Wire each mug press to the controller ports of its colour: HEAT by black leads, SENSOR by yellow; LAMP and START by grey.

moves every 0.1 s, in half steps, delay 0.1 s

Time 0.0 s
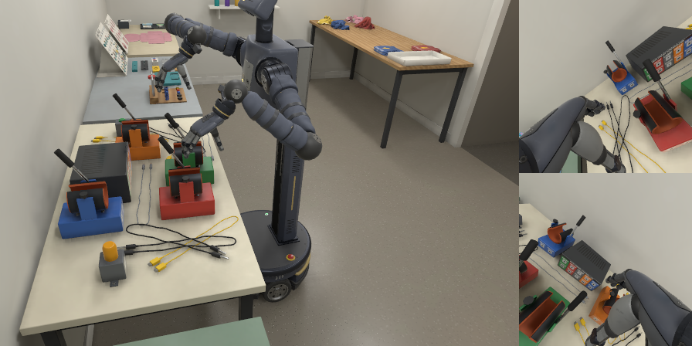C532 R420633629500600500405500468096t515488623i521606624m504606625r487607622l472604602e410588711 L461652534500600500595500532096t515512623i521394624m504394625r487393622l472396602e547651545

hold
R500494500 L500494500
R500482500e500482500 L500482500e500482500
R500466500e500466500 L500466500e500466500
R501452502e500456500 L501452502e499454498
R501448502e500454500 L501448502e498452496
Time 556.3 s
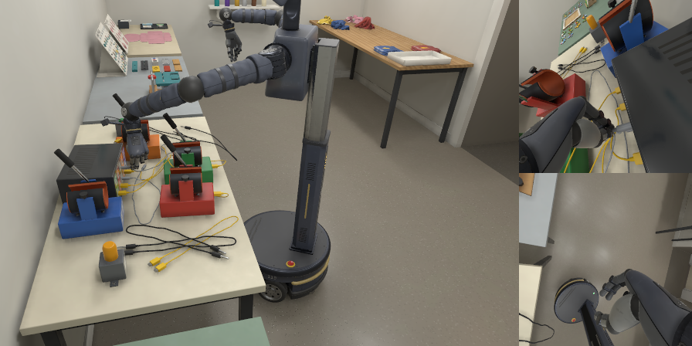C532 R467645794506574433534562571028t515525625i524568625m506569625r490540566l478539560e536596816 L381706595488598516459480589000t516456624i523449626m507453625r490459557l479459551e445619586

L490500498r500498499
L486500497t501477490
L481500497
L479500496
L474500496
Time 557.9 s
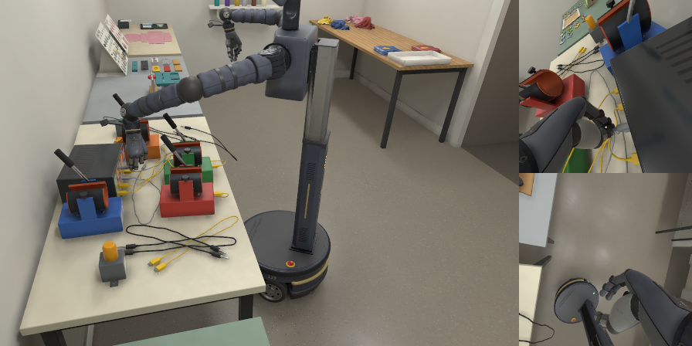C532 R467645794506574433535562571028t515525625i524568625m506569625r490540566l478539560e536596816 L380706595488598516459480589000t517455623i524447626m507450624r490459559l479460554e444619587

L502494499t500518501i499492500m499491501l500500502
Lt500506501r500500502
L500500500t500500501l500500502
Lt500497500
Lt500497500
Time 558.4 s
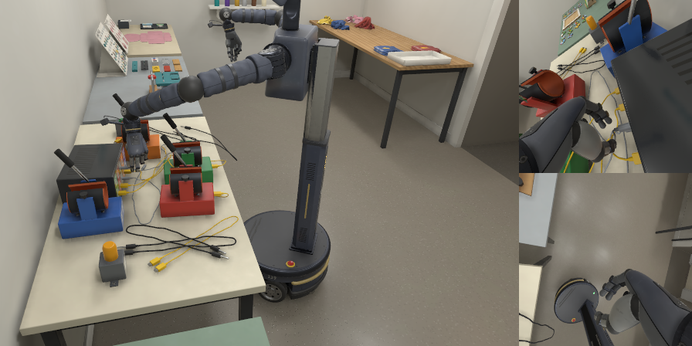C532 R467645794506574433534562571028t515525625i524568625m506569625r490540566l478539560e536596816 L380705595487598516459480589026t515475625i524434626m506434626r490460566l479460558e444619586

L503496501t500501500i500498500m500498500
L508482503504504498500
L514464503508510499500
L524438505514518496500
L534420509519522494500
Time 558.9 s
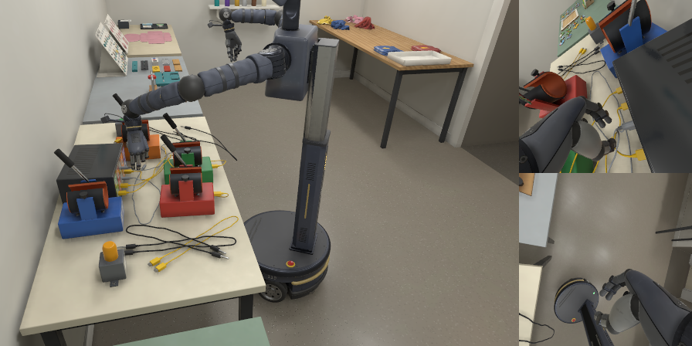C532 R467645794506574433534562571028t515525625i524568625m506569625r490540566l478539560e536596816 L383700596489597520464477590027t515474625i524432626m506432626r490460566l478461559e448614580

L540408511521526493500
L540404513522528490500
L541404515521528489500
L540404517521528489500
L544406520521528489500
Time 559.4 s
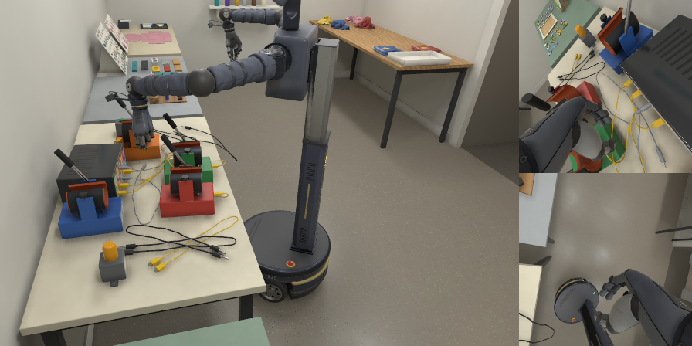C532 R467645794506574433534562571028t515525625i524568625m506569625r490540566l478539560e536596816 L393677599502592538482463591028t515475625i524432626m506432626r490460566l478461559e457606568

L547410523520530487500
L550416531521530484500
L554424540521530484500e515480489
L556440543520528485500e508482494
L551454543516524487500
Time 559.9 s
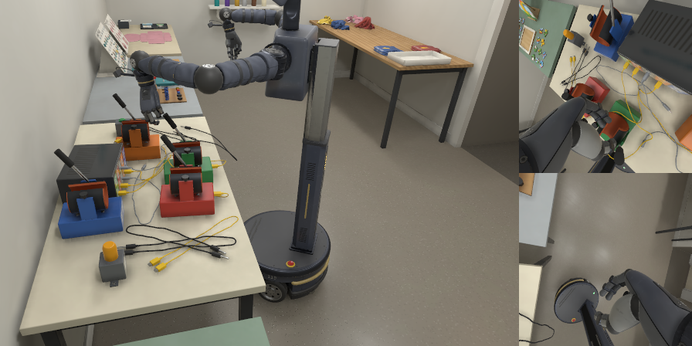C532 R467645794506574433534562571028t515525625i524568625m506569625r490540566l478539560e536596816 L407653607525582552501446584028t515475625i524432626m506432626r490460566l478461559e464601562

L540468537510518489500
L526482526508512492500
L512492512505506496500
hold
hold
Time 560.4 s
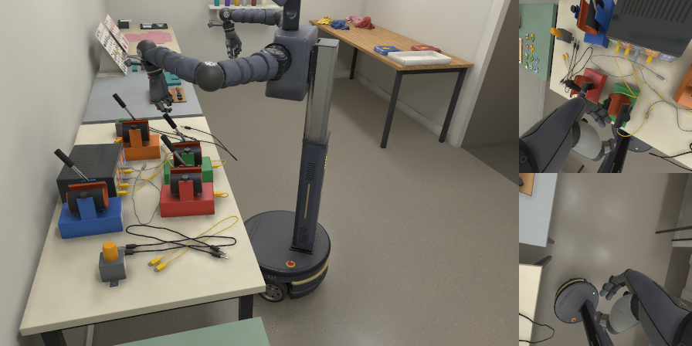C532 R467645794506574433534562571028t515525625i524568625m506569625r490540566l478539560e536597816 L417645616539574554508439578028t515475625i524432626m506432626r490460566l478461559e464599561

hold
hold
B500500502
B500500509
B500500520
L501500497 B500500531
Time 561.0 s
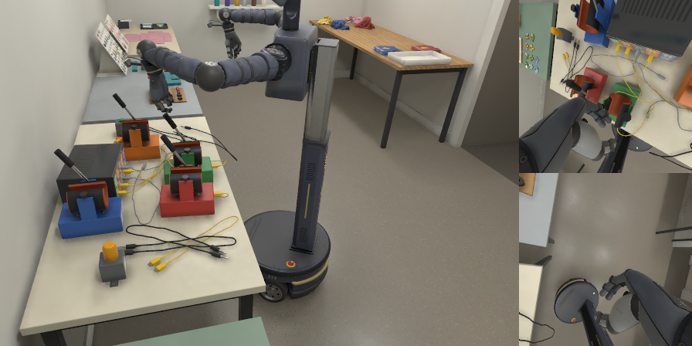C532 R465645793507574433533562571028t515525625i524568625m506569625r490540566l478539560e532597815 L418645614539574555507439579028t515475625i524432626m506432626r490460566l478461559e467599559

R498498496 B500500540
R498500494 L502500495 B500500549
R498500496 B500500557
B500500564
B500500570
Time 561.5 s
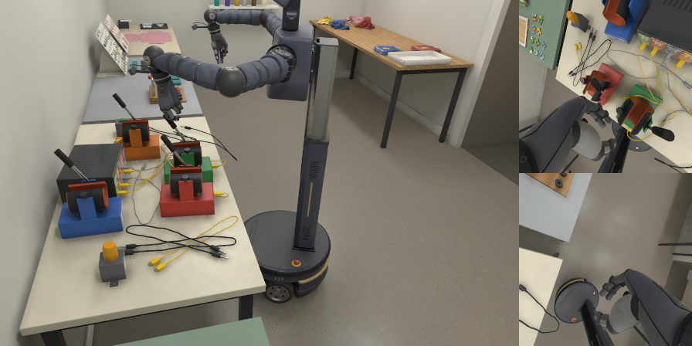C532 R445645776518574435520562576028t515525625i524568625m506569625r490540566l478539560e506597810 L431645591528574561493438578028t515475625i524432626m506432626r490460566l478461559e491599546

B500500575
R499498498 L501500497 B500500578
B500500580
L502500499 B500500581
B500500580
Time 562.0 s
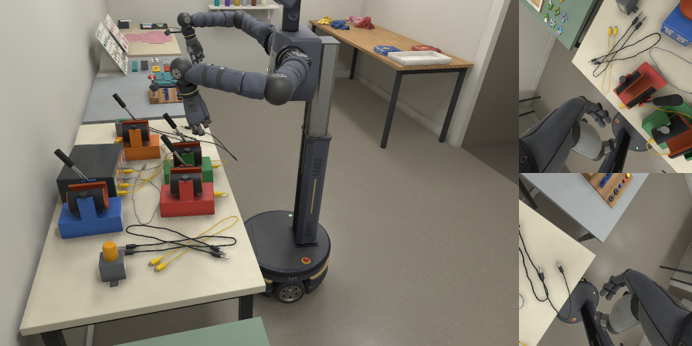C532 R423645747534574442500562579028t515525625i524568625m506569625r490540566l478539560e475596796 L456645564512574566473438574028t515475625i524432626m506432626r490460566l478461559e523599536

B500500578
B500500575
B500500570
B500500564
R501500502 B500500556
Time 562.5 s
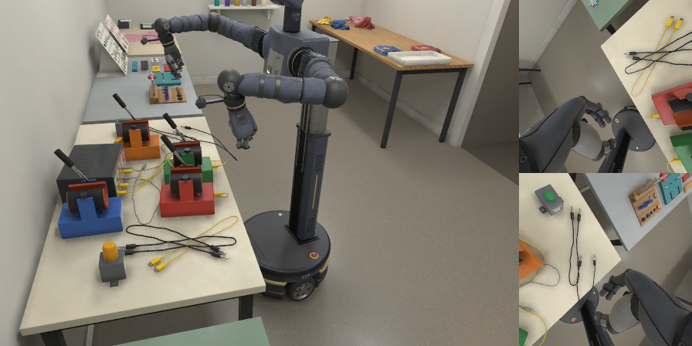C532 R408645708550574454478562575028t515525625i524568625m506569625r490540566l478539560e444596770 L492645542492574567453438563028t515475625i524432626m506432626r490460566l478461559e563599535

L499500503 B500500548
B500500540
R500500504 B500500531
L498498501 B500500520
L496498502 B500500509
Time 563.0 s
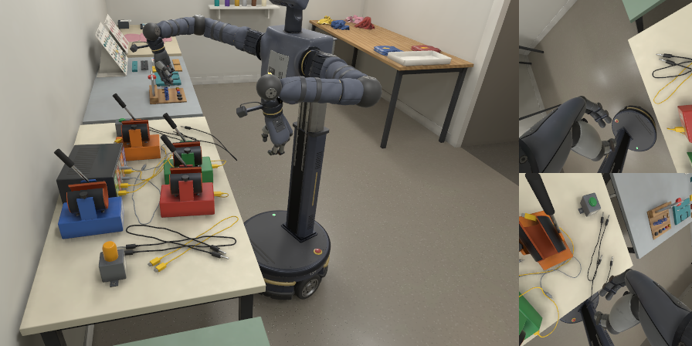C532 R404645684557574463465562571028t515525625i524568625m506569625r490540566l478539560e429596751 L515645535481574564443438554028t515475625i524432626m506432626r490460566l478461559e587599540

R499502503 B503500505
B511500511
B522500523
L497504493 B533501534
R494502487 B542502544
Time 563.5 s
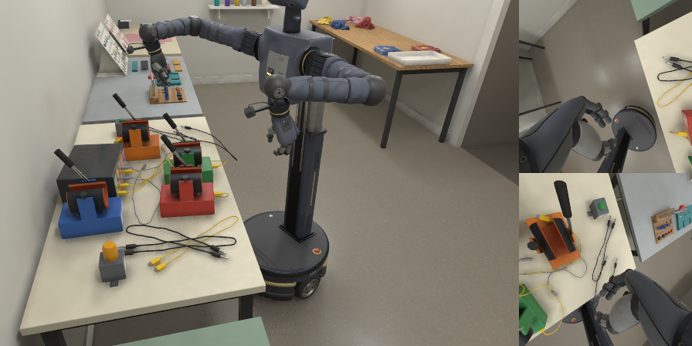C532 R399645673559574466461562568028t515525625i524568625m506569625r490540566l478539560e417597737 L519644530477574563440439551028t515475625i524432626m506432626r490460566l478461559e591599538

L498506490 B550502551
B557503557
L502500499 B562504563
B566504568
R502500495 B568504568
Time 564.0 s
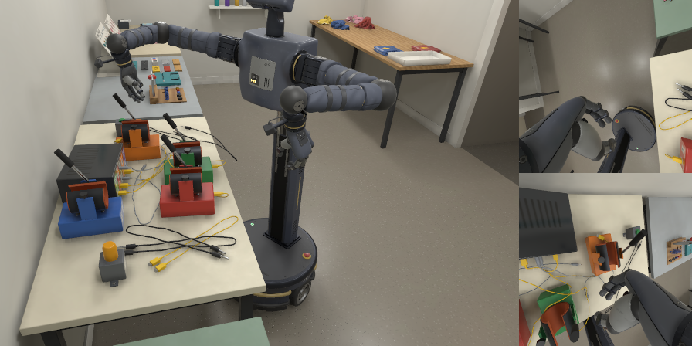C532 R383645626564574478449562559028t515525625i524568625m506569625r490540566l478539560e391597697 L528645509466574558431439538028t515475625i524432626m506432626r490460566l478461559e596599531

B568504568
B566504568
B563504565
B558504560
B552503552
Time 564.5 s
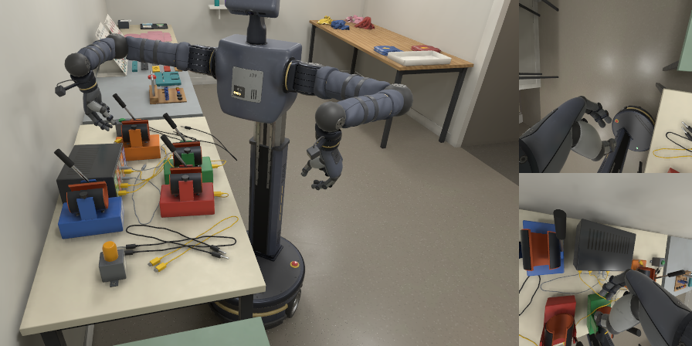C532 R376646553568574497434562543028t515525625i524568625m506569625r490540566l478539560e362596619 L547645481451574546423438518028t515475625i524432626m506432626r490460566l478461559e608599522

B544502543
R501498506 L500498504 B536502535
B526501526
R500496509 B515501515
L498498505
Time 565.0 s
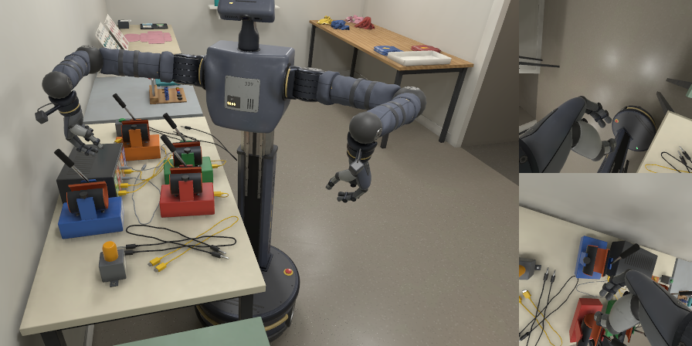C532 R380646518567574507429562534028t515525625i524568625m506569625r490540566l478539560e358597588 L559646470445574539422438507028t515475625i524432626m506432626r490460566l478461559e613599519

L497496508
R499498507 L499496507
hold
hold
hold
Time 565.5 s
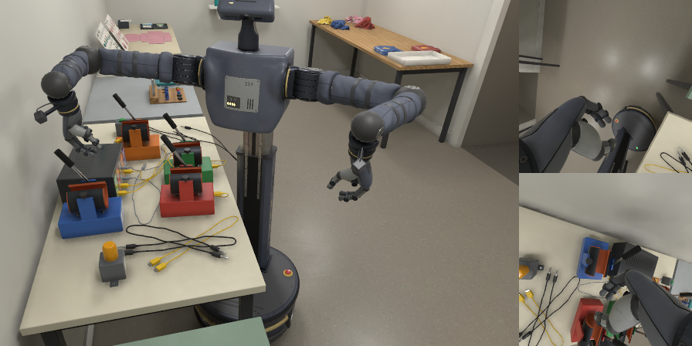C532 R380645518567574506429562533028t515525625i524568625m506569625r490540566l478539560e357597586 L559645470445574538421438507028t515475625i524432626m506432626r490460566l478461559e613599518

hold
hold
hold
hold
R511520495499510507500t500501500i500499500m500498500
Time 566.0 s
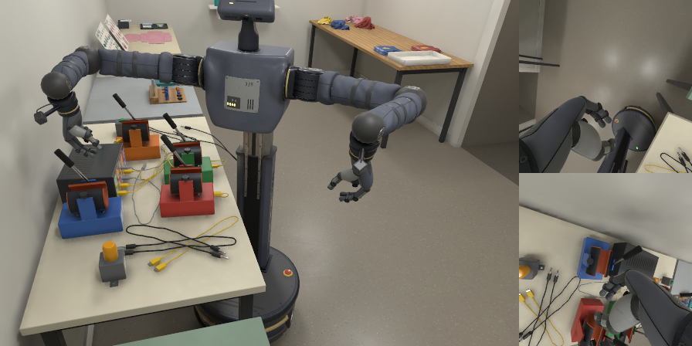C532 R380645517567574507429562533028t515525625i524568625m506569625r490540566l478539560e357597586 L559645470445574538421438507028t515475625i524432626m506432626r490460566l478461559e613599519

R524542490498522516500
R537568486500534524500m500499500
R549588481500544530500
R555598476503548536500
R556602473505550537500e521514417
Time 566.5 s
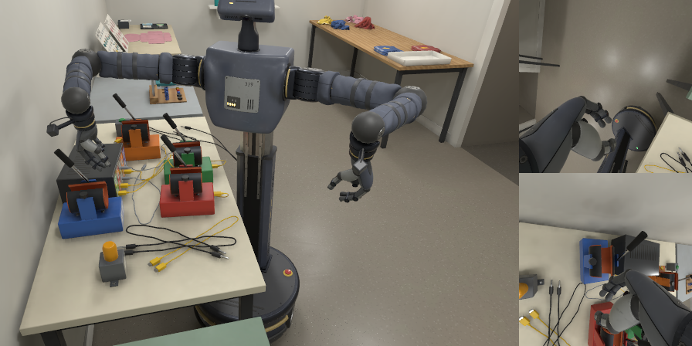C532 R388662513550586490430547553026t515526625i523567625m506567625r490540566l478539560e359600578 L559645470445574538421438507028t515475625i524432626m506432626r490460566l478461559e613599519

R558604473507552536500e535514395
R558604473511554536500e547526386
R558604473513554536500
R555604472517552534500
R553600472518550531500
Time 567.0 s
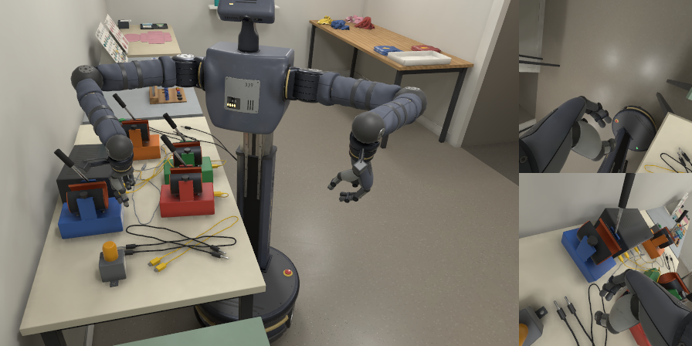C532 R401688506515597484449522583026t515526625i523567625m506567625r490540566l478539560e369606554 L559645470445574538421438506028t515475625i524432626m506432626r490460566l478461559e613600519

R550590474517546525500
R537568480514534518500
R523544488509522511500
R511520495502510506500
hold
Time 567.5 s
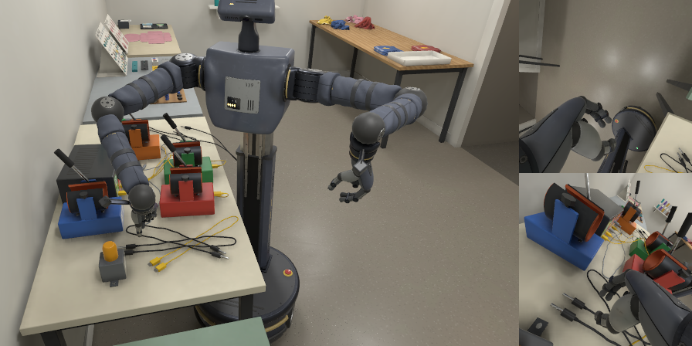C532 R411709500491600498480500598026t515526625i523567625m506567625r490540566l478539560e389622534 L560645470445574538421438506028t515475625i524432626m506432626r490460566l478461559e613600518

R498500501500500500500
hold
hold
hold
hold
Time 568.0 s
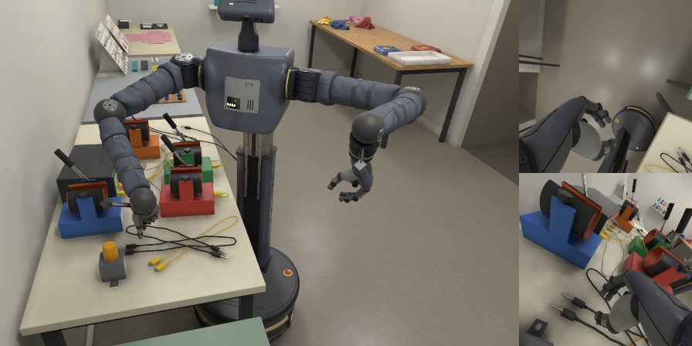C532 R411710500490599498481500598026t515526625i523567625m506567625r490540566l478539560e390622533 L559645470445574538421438506028t515475625i524432626m506432626r490460566l478461559e613600519

hold
hold
R485510500
R471524498
R460534498
R460538498
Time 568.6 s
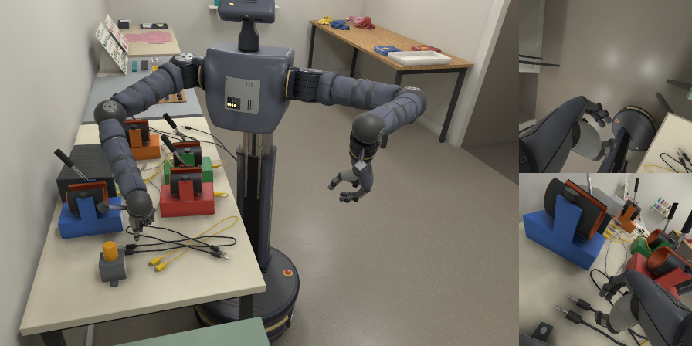C532 R407713500490599498481500598026t515526625i523567625m506567625r490540566l478539560e389624534 L560645470445574538422438506028t515475625i524432626m506432626r490460566l478461559e613600519

R472538501
R487534501
R497526503
R499520507
R498516510
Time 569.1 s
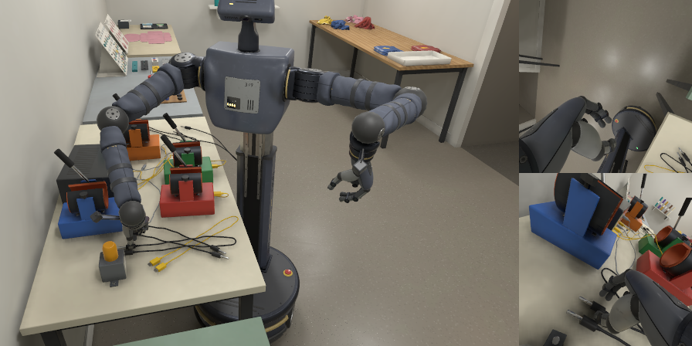C532 R402722500490599498481500598026t515526625i523567625m506567625r490540566l478539560e391629534 L559645470445574538421438506028t515475625i524432626m506432626r490460566l478461559e613600518

R498514510t500505500i500496500m500496500
R498510505m500495500
Rt500505500i500495500
Rt500505500i500495500m500496501
Rt500505500i500495500m500496501
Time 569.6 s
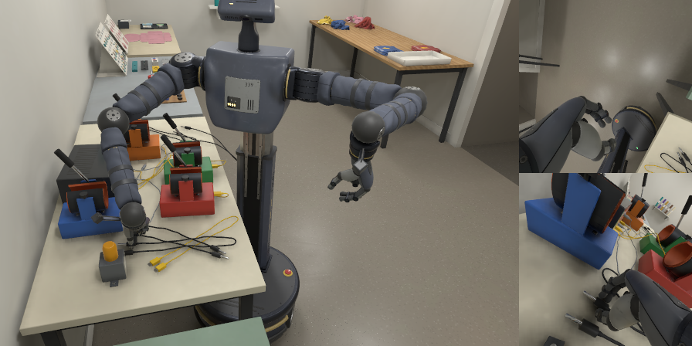C532 R402724502490599498481500598017t515531625i524563625m506563625r490540566l478539560e390630535 L560645470445574538422438507028t515475625i524432626m506432626r490460566l478461559e613600518

Rt500505500i500495500m500496501
Rt500500499i500500499m500495500
R501506497t500507498i499497499m500498499
Rt501516495i499493498m500495498r500501498l500500498
Rt502524491i498489496m499493496r500500497l501500497
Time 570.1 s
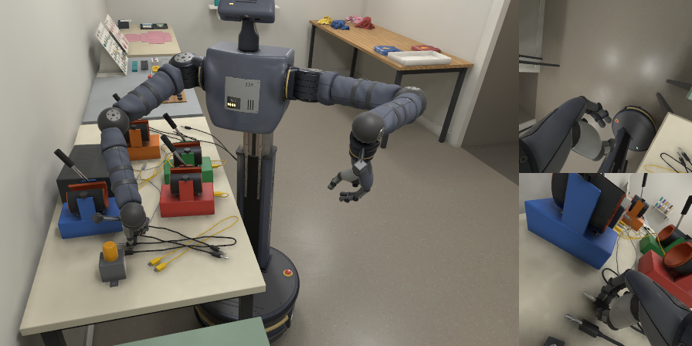C532 R402724502490599498481499598012t515533625i524560626m506560625r490540565l478539559e391630535 L559645470445574538422438507028t515475625i524432626m506432626r490460566l478461559e613600518

Rt502524491i498488496m499491496
Rm499490496r500500497l501501497
Rr500500497
R502500499l500500498
R502482499r500500497l500500498
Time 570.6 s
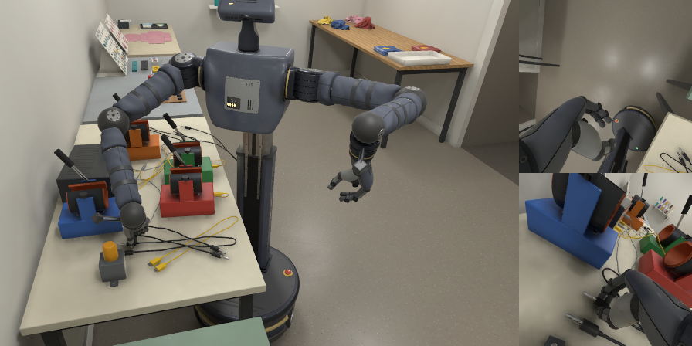C532 R402724502490599498481500598010t515535624i523560626m506560625r490540561l479540555e390630535 L559645470445574538422438507028t515475625i524432626m506432626r490460566l478461559e613600518

R500458504
R498434525r500501497l500501498
R494422551e444440533
R491424574
R488432588500502500500r500501498l500501498
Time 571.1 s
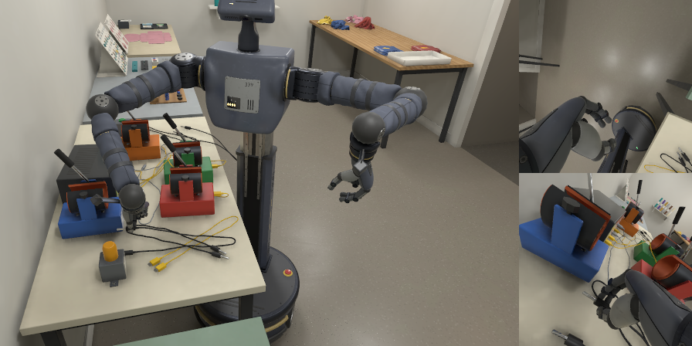C532 R401710509490599498481500598010t515535624i523560626m506560625r490541558l478541552e382621539 L559645470445574539422438506028t515475625i524432626m506432626r490460566l478461559e613599518

R487450601
R486466609
R487480615502502499500i498488495r500502499
R487488617
R489496616
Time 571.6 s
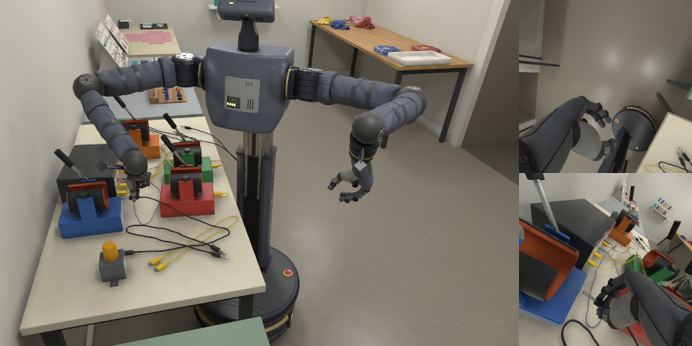C532 R398700538490599497482501598010t515534624i523560625m506560625r490543556l478542551e366612559 L559645470445574539422438506028t515475625i524432626m506432626r490460566l478461559e613599518

R493500614502502499500e470492581
R501502608
R511502596
R512504573501502502500e490520557
R508504549
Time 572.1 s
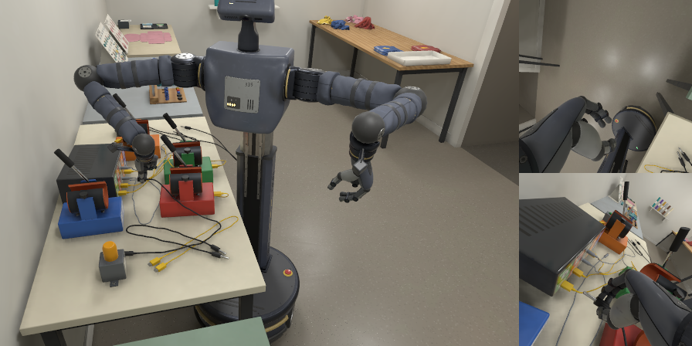C532 R398700566490599498483501599010t515534624i523560625m506560625r490543555l478542551e358611581 L559645470445574538422438506028t515475625i524432626m506432626r490460566l478461559e613600519

R503502523
R502500506502500499500
hold
hold
hold
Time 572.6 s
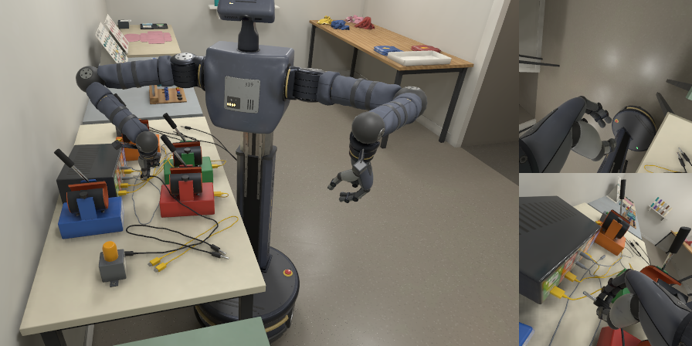C532 R399700570490599498484500599010t515534624i523560625m506560625r490543555l478542551e357613586 L559645470445574538421438506028t515475625i524432626m506432626r490460566l478461559e613599518

hold
hold
hold
R481502497500498500500
R463508496498496501500
R450520495499494503500
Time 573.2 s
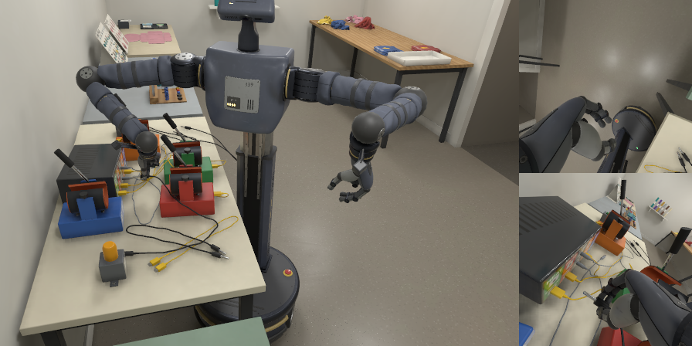C532 R397700570490599498483500599010t515534624i523560625m506560625r490543555l478542551e357613587 L559645470445574539421438506028t515475625i524432626m506432626r490460566l478461559e613599518

R447528494499494503500
R451522493
R460512493500498500500
R476504495e500504515
R488500498
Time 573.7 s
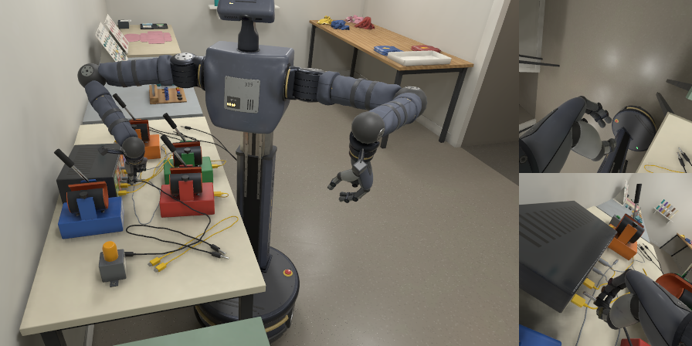C532 R385705568489599497480500598010t515534624i523560625m506560625r490543555l478542551e357613592 L559645470445574538421438506028t515475625i524432626m506432626r490460566l478461559e613599518

R491500500
R488500498
hold
hold
hold
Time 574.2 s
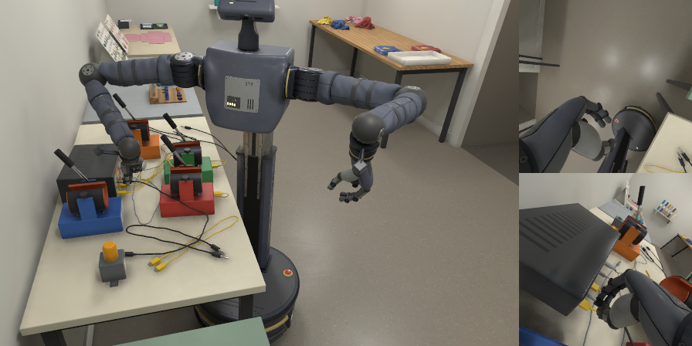C532 R382705568489599497479500598010t515534624i523560625m506560625r490543555l478542551e357613594 L559645470445574538421438506028t515475625i524432626m506432626r490460566l478461559e613599519

hold
hold
R500498500
hold
hold
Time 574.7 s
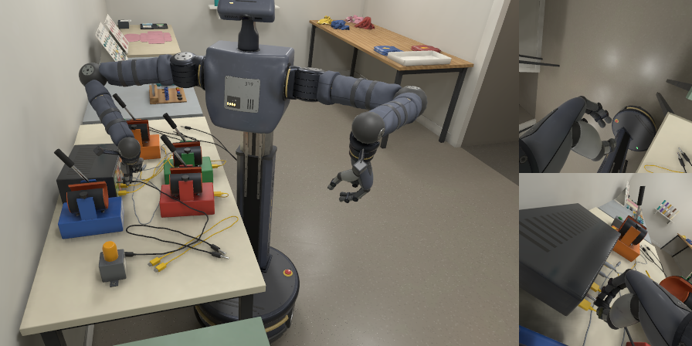C532 R382705568489599497479500598010t515534624i523560625m506560625r490543555l478542551e357613594 L559645470445574538421438506028t515475625i524432626m506432626r490460566l478461559e613599519

hold
R494500501t505534484i497482493m499484492r500500501l501500501
R488500498t507544474i496476489m499479488
R486500497t508545473
R487500499t508545472m500479487
R484500498r499500499l500500499
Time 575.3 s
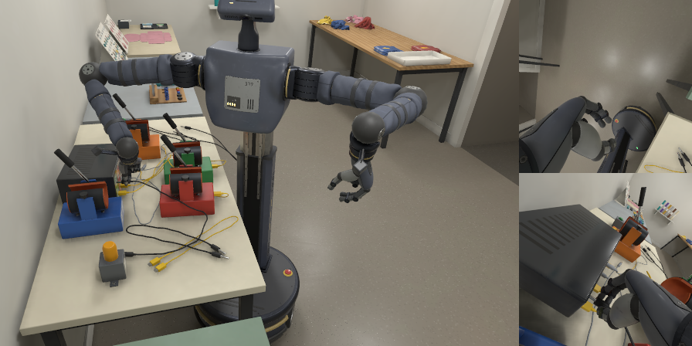C532 R380705568489599497479500598009t515535624i525559625m505559625r490543556l479542551e356613595 L559645470445574538422438506028t515475625i524432626m506432626r490460566l478461559e613599519

R481500495499500503500i494476489
R481500495499502503500
R481500495
R478500494500504500500
R473502494
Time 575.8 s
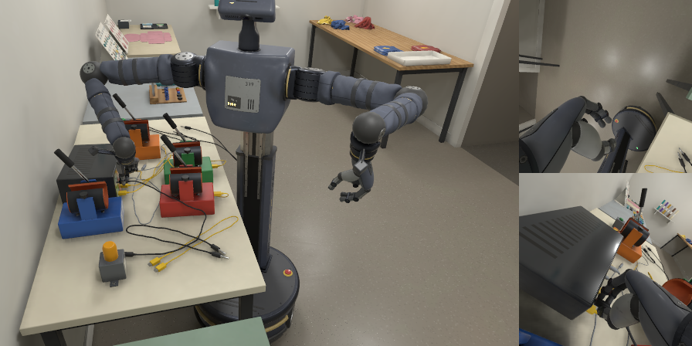C532 R378705567489599497480500598009t513535624i524559625m504559624r490543556l478542551e356612596 L560645470445574538422438506028t515475625i524432626m506432626r490460566l478461559e613599519

R469502494499502503500
R466502493t510545472m501479488
hold
hold
R482504499
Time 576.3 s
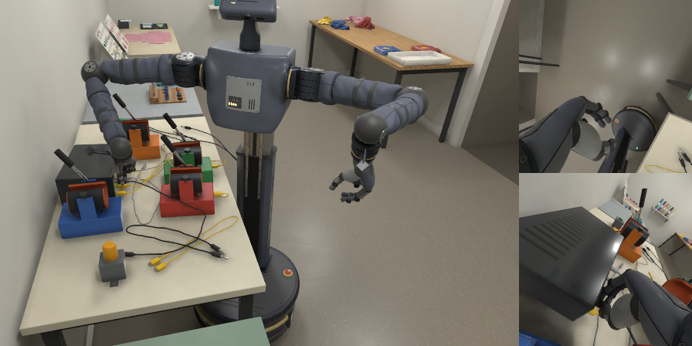C532 R376705567489599498482500598008t510535624i524558625m506559624r490543556l478542551e356612597 L560645470445574538422438506028t515475625i524432626m506432626r490460566l478461559e613599519

R489504500
hold
hold
R492502501
hold
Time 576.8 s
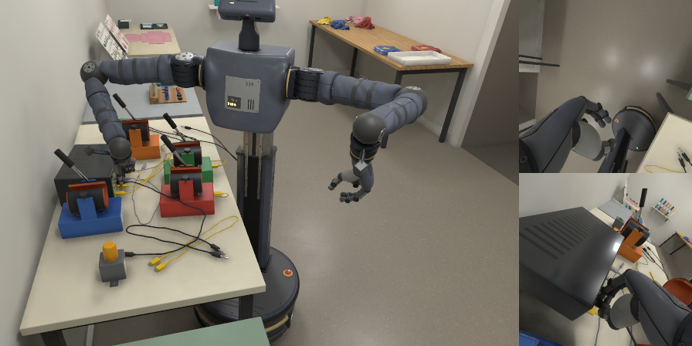C532 R375705566489599497482501598008t512535624i524558625m507559624r490543556l478542551e356612597 L560645470445574538422438506028t515475625i524432626m506432626r490460566l478461559e613599518

R498502501500500500500 B500500500
hold
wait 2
R500500500500500500500
hold
hold
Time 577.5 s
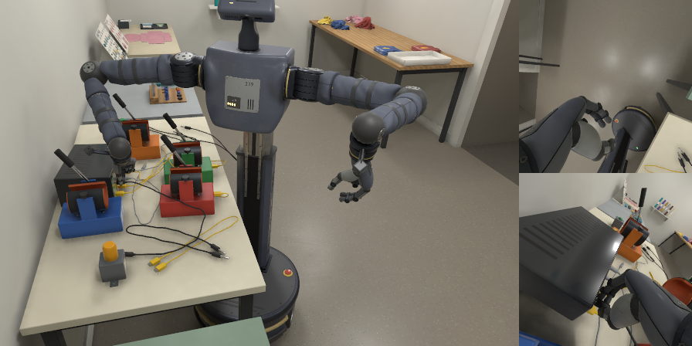C532 R375705566489599498483500599008t512535624i525558625m507559624r490543556l478542551e356612597 L559645470445574539422438507028t515475625i524432626m506432626r490460566l478461559e613599518

hold
Rt508544474i495478489m498480489
R496502502500494500500t503523491i497489496m499490496
R493502503500492500500t500499500i501500500m501500500
R495502504501494502500t501498500i501501500m502501500
Rt501498500i501503500m501503500
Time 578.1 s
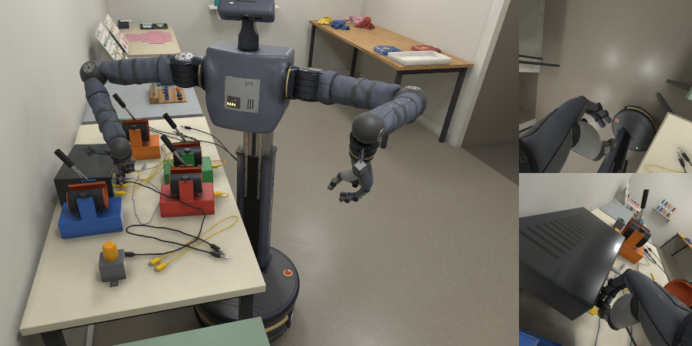C532 R375705567489599497480500598011t511533624i524559625m507559625r490543556l478542551e356612597 L559645470445574538422438507028t515475625i524432626m506432626r490460566l478461559e613599518

R500502500t501499499i500504500m500504500
R503502501t502494500i500508500m500508500r500498502l500499502
R515500504499506498500t503494500i500505500m499505501r500499504l500499503
R528500505499514498500t503496500i499503500r501497504l501498506
R539500505500524500500t502500500r500499506l500500504
